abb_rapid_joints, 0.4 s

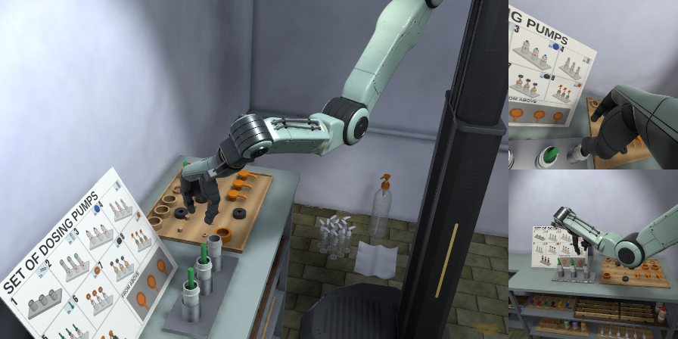R joints -57 38 71 -38 -103 80, 535 472 186, 2 3 -100, 83 -55 0, 21, tips 19 28 149, 20 85 150, 8 52 88, -14 49 79. Torso joints 742. Camera 267 1446 883, 13 -86 -50, -98 -17 4
MoveAbsJ [-56.9,38.1,70.7,-38.3,-103.4,80.0], vmax, fine, tool0;
g_MoveTo 21.2;
Set_thumb [19.1,28.2,148.7];
Set_index [20.0,84.6,150.3];
Set_middle [7.8,52.3,87.7];
Set_ring [-13.6,48.7,79.1];
Set_torso [742.3];

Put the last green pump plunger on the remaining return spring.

MoveAbsJ [-48.5,30.8,84.2,-37.8,-103.9,69.3], vmax, fine, tool0;
g_MoveTo 20.8;
Set_thumb [19.1,28.6,148.7];
Set_index [19.9,84.3,150.3];
Set_middle [8.3,52.5,89.2];
Set_ring [-13.6,48.8,78.6];
